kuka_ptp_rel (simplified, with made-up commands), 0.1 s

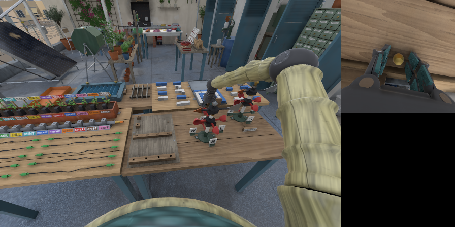R joints 112 21 25 69 -39 -53 15, 923 -291 19, -1 1 -100, -4 100 1, 49. Torso joints 607. Base. Camera 134 0 677, 75 0 -66, 1 -100 0

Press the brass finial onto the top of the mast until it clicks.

GRIP(13.5)
